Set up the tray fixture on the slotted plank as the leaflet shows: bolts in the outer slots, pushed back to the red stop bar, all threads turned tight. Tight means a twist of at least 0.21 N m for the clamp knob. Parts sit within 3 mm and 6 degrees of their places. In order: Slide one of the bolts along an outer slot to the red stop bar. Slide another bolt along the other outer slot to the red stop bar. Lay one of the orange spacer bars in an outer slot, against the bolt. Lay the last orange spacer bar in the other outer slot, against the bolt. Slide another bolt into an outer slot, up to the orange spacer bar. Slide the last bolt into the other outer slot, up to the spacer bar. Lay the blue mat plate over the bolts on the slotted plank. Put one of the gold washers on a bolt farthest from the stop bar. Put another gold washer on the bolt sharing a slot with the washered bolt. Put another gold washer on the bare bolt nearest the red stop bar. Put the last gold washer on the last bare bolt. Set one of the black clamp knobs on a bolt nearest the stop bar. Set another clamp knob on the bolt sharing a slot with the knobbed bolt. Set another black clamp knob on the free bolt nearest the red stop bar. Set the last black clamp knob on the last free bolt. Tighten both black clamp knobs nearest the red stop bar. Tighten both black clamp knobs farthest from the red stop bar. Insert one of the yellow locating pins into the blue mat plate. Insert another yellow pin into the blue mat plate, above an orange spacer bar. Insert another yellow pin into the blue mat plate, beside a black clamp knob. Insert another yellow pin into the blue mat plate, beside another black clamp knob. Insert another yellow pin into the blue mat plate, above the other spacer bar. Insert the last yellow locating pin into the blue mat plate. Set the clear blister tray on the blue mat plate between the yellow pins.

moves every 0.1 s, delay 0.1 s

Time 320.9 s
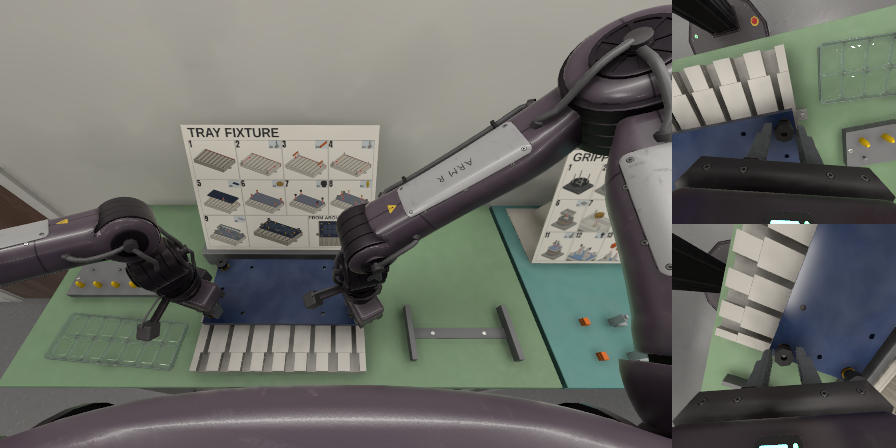C554 R513650300500600499449500586028e568531309 L434650300500600499402500518034e378554262 E500554

L501499499500494500500
hold
hold
hold
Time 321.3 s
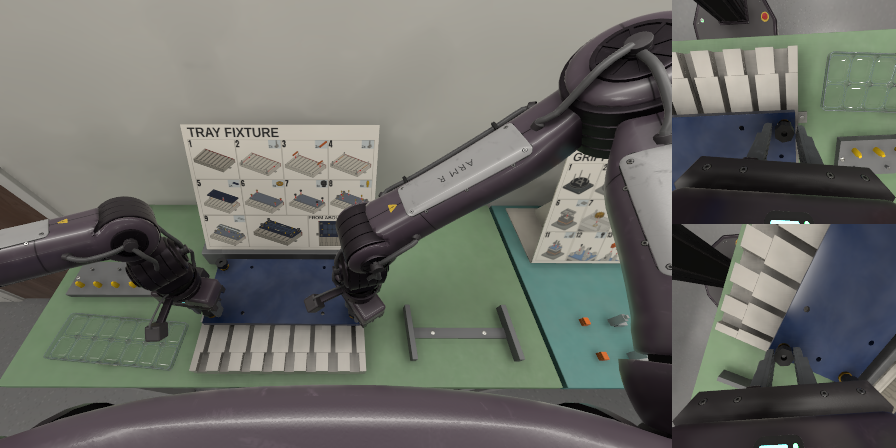C554 R513650300500600500447500585026e568531309 L434650300500600499401500513027e378554262 E500554

hold
hold
R501500499500521500500 L501500499500525500500
R501500499500542500500 L501500499500549500500
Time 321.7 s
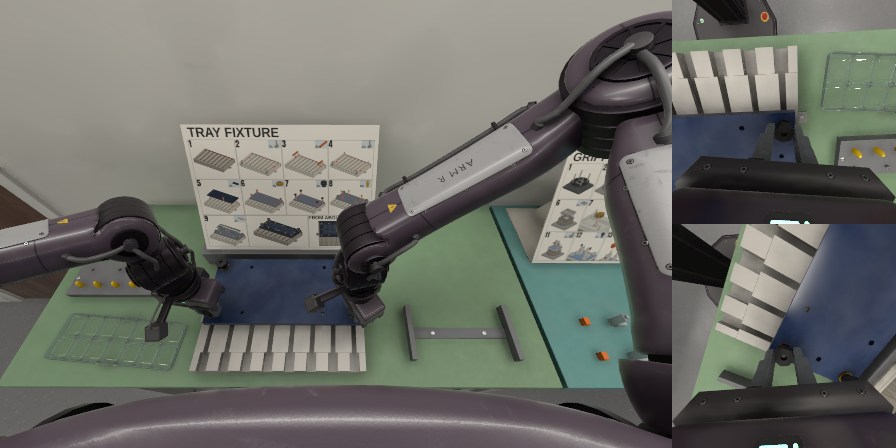C554 R513650300500600500459500591026e569532309 L434650300500600499404500528025e378554262 E500554

R501500499500549500500 L501500499500556499500
R501500499500549500500 L501500499500556499500e500497501
R501500499500549500500 L501500499501556500500
R501500499500549500500 L501500499501557500500
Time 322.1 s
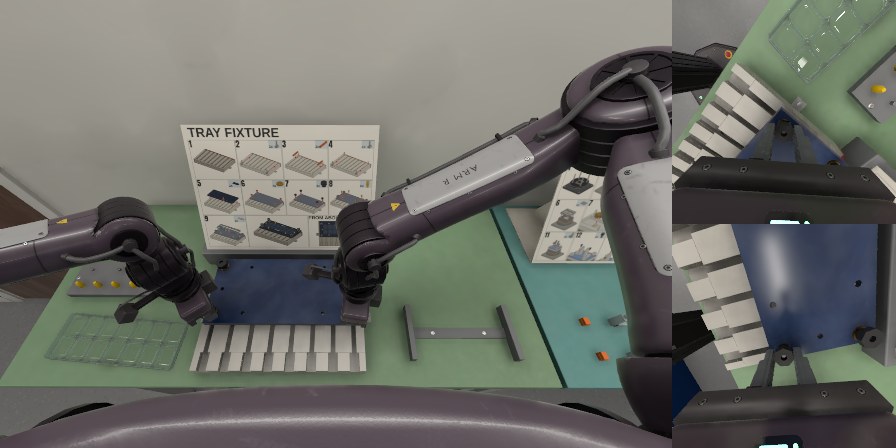C554 R513650300500600499532501595026e573539310 L434650300500600499458500591025e378554262 E500554

R501500499500550500500 L501500499500557500500
R501500499500550500500 L501500500500557500500e500497503
R501500499500549500500 L501500500500557499500
R501500499500549500500e503512500 L501500500500556499500
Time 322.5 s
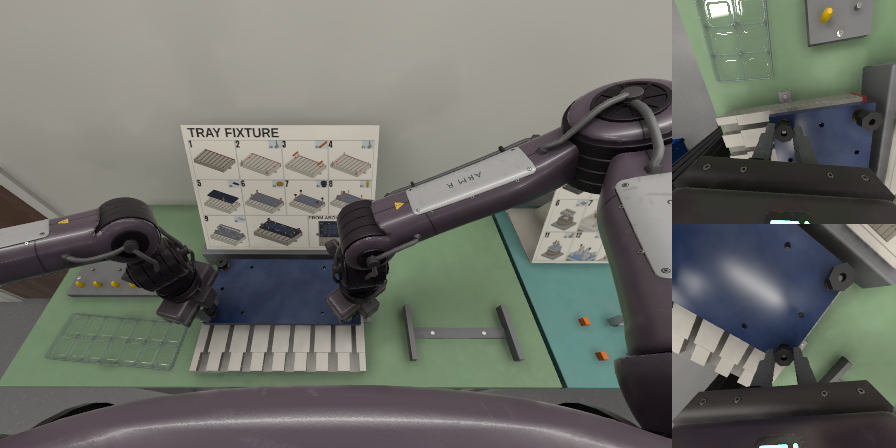C554 R513650300500600500589501546026e577545310 L434650300500600499544501590025e378553262 E500554

R501500499500549499500 L501500500500556500500
R501500500500549500500 L501500500501557500500
R502500500500549500500 L501500500500557499500
R502500500499547500500e504508499 L501500500500554499500
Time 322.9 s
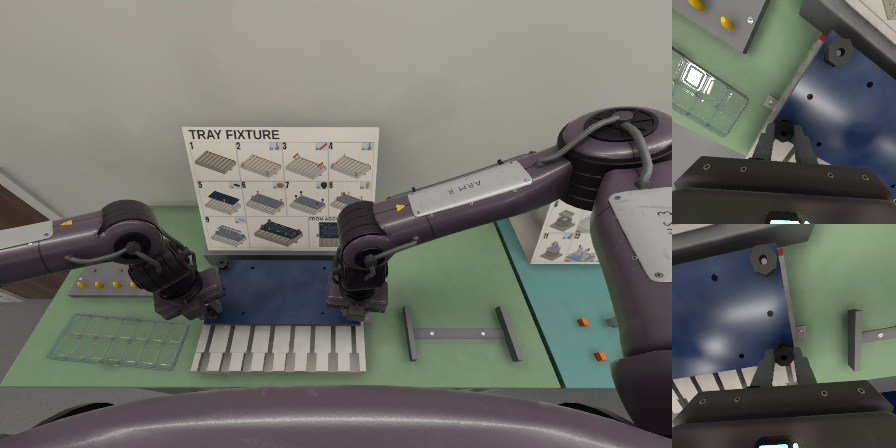C554 R513651300500600500593500464026e579552310 L434651300500600499599501516025e378553263 E500554

R502500500499534500500 L501500500500539499500e500499501
R502500500500520500500 L501500500500522500500
R502500500500510499500 L501500500500510500500
hold
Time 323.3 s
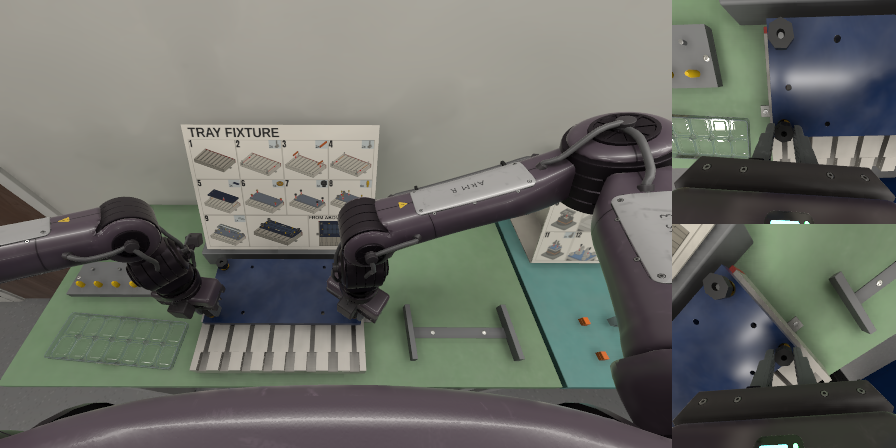C554 R513650300500600500581500441026e580552309 L434650300500600499599500488025e378552263 E500554

hold
R502500499500522500500
R502500500500540500500 L502500500501502500500
R502500499500529500500
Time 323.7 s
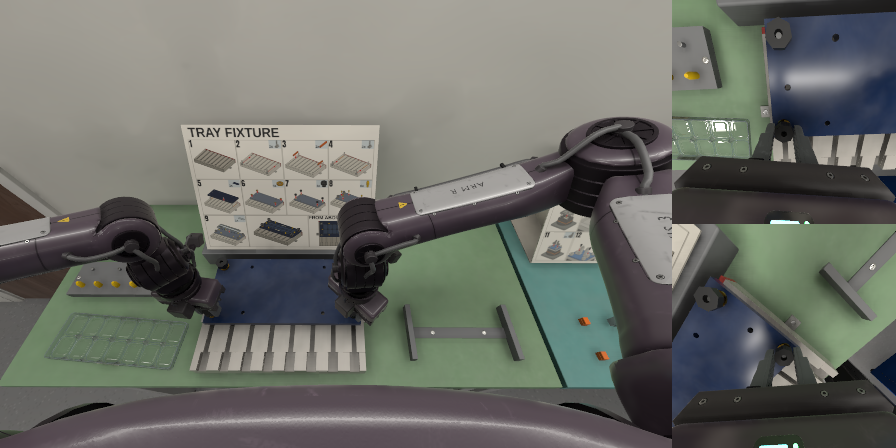C554 R513650300500600500556500417026e581554309 L434650300500600499599500487025e378552263 E500554

hold
hold
hold
L501499499500500500500
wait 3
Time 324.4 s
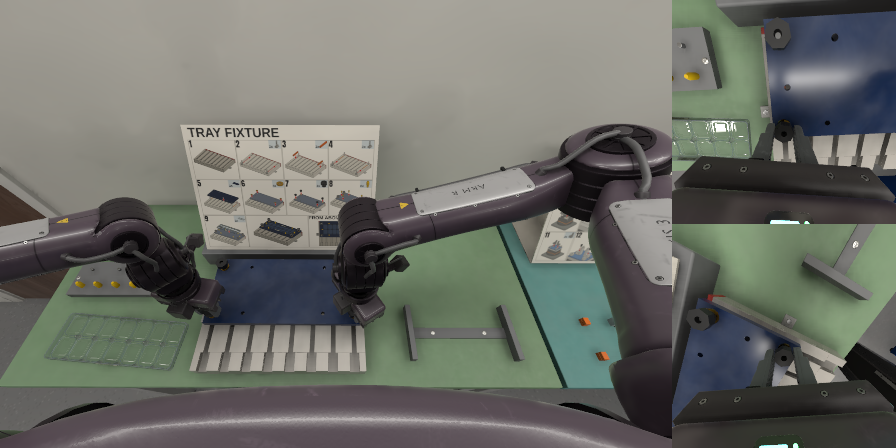C554 R513650300500600500553500415026e581555309 L434650299500600499599500487025e378551262 E500554

R502500499500502500512 L501499499500500500512
hold
hold
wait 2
R500499499500500500500
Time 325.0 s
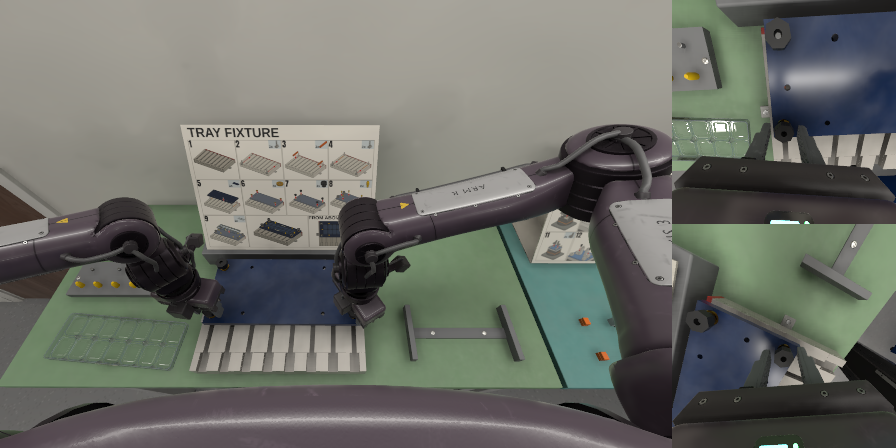C554 R513651300500600500552500415038e581555308 L434650299500600499599500487037e378551262 E500554

R500497499 L500494500500499500488
R500491499e498485502 L498481501500495500500
R502485499e498478502 L489474503500488500500
R505481499e503480499 L470479508500476500500e497496491
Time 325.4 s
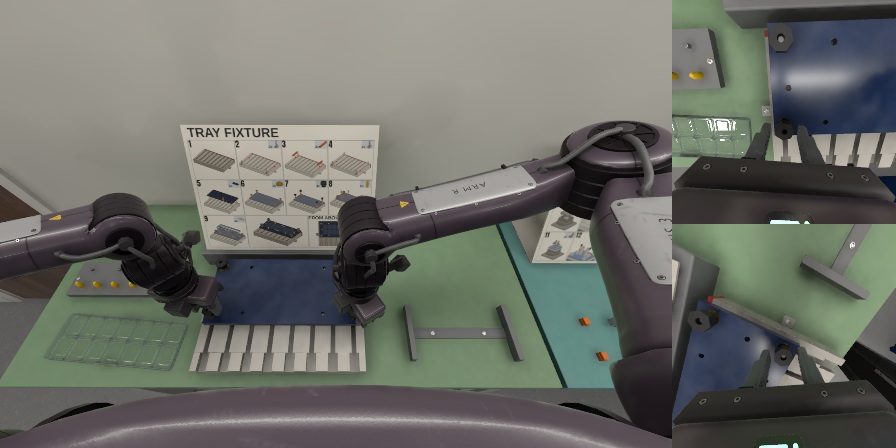C554 R513648300500600500552500415038e580549309 L433645300500600499600500493026e376550258 E500554

R511481498e508477497 L454488513500468500500e491499471
R519484498e516477493 L446495515501465500500
R525488498e524485490 L444499514500464501500
R530492497 L445499516500464501500
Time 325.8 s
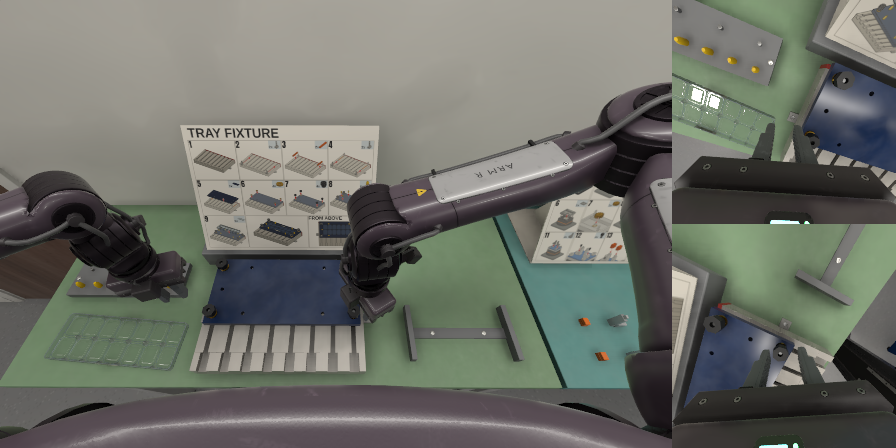C554 R519640300500600500553500415038e588541306 L412641306501600499591500541025e374550247 E500554

R533495498 L446499517500465501500
R533496498 L445499516500465501500
R531496498 L445500515501464501500
R531496497 L445503515501463501500
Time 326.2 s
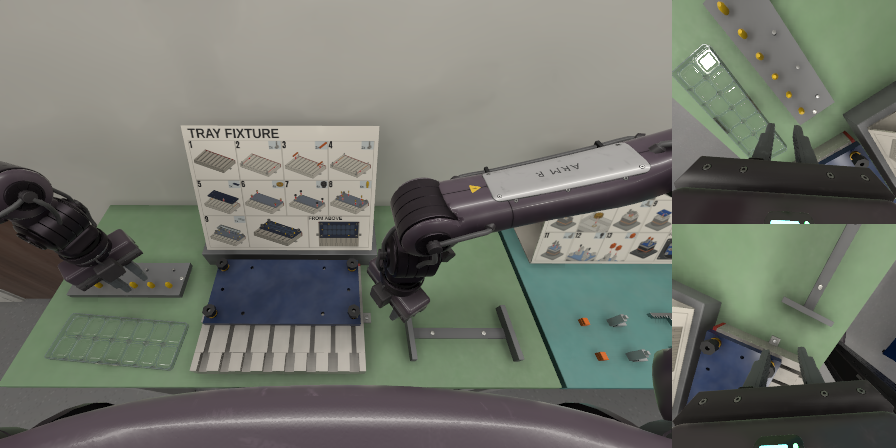C554 R533639299500600500552500415038e602540298 L386641313500600499556501583025e373550245 E500554

R530496497 L451508514500465501500
R527497498 L464517510500471501500
R522498498 L478525506500479501500
R517498498 L491527502500486501500
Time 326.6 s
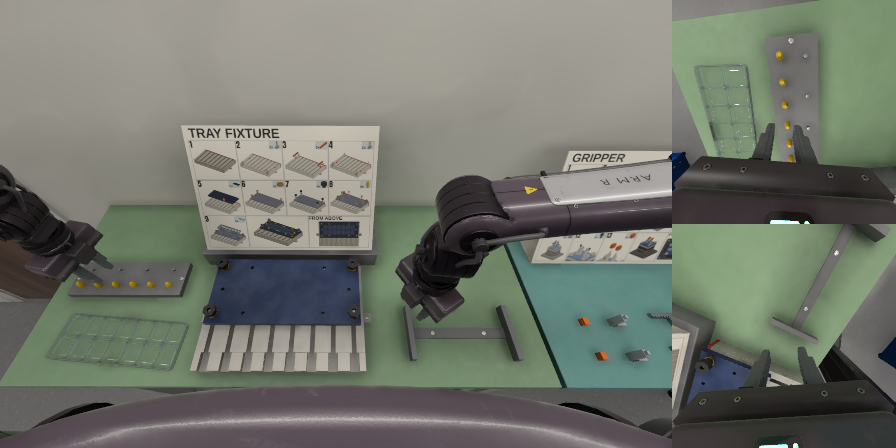C554 R545637299500600500553500415038e613540289 L367647319501600499510501599025e375552251 E500554

R511498498e505496493 L498522500501491501500
R506499499 L500511499e501500505
R502499499 Le501497504
hold
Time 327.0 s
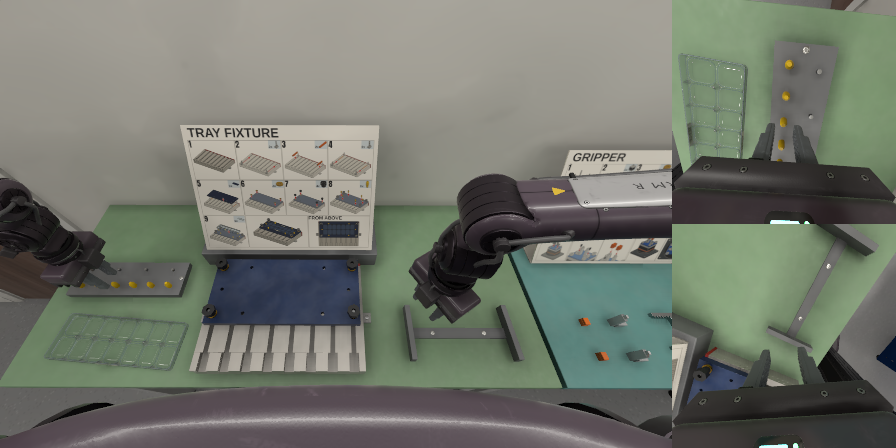C554 R549636299500600500553500415038e616538287 L365655319500600500499500600025e375552253 E500554

hold
L502510498
L502520497
L501518498
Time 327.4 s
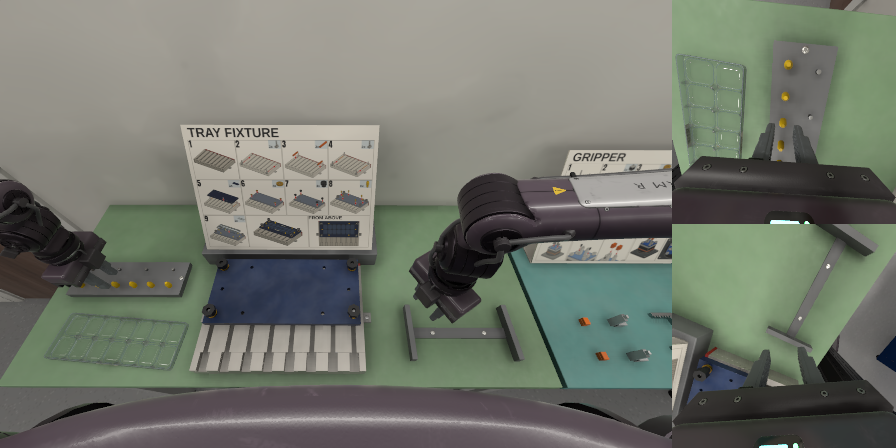C554 R549636299500600500553500415038e615538287 L365658319500600500499500600025e375553255 E500554

L500510499500500500474
L501504499
hold
hold
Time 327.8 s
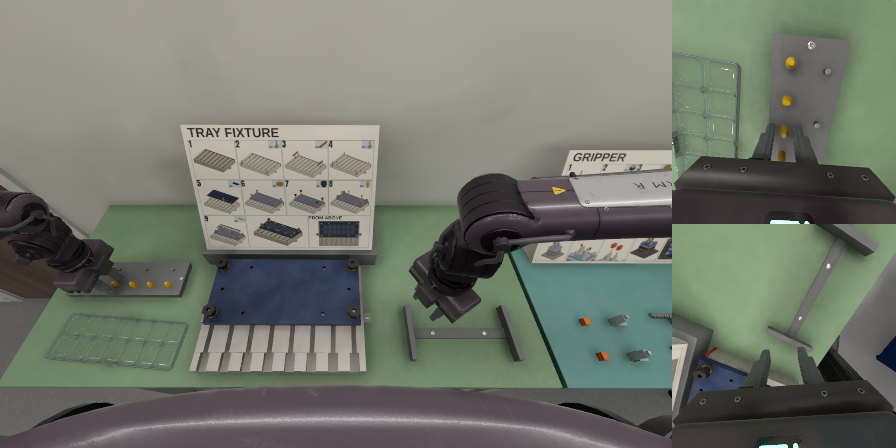C554 R549636299500600500553500415038e615538287 L366662319500600499499501600018e376554256 E500554

hold
hold
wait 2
L501484499500499500500
L501469499500497500500
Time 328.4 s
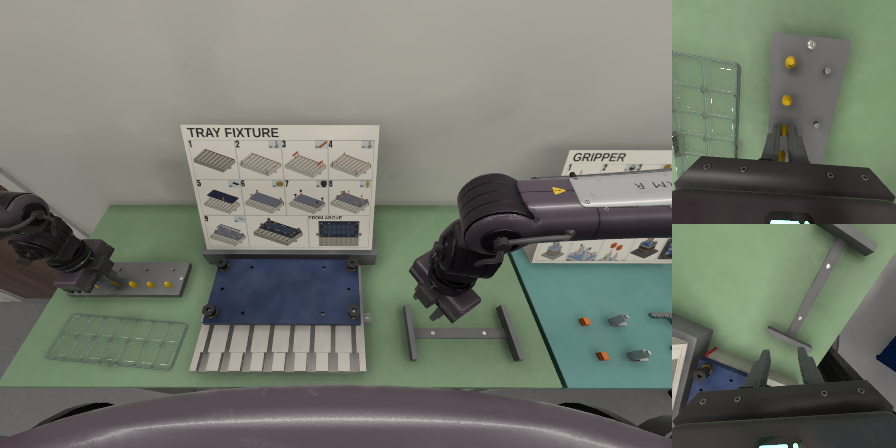C554 R549636299500600500553500415038e615538287 L366662319500600499499501600010e376553255 E500554

L503461498500496500500
L508461499500495500500
L522466502500490500500
L535474503500484500500
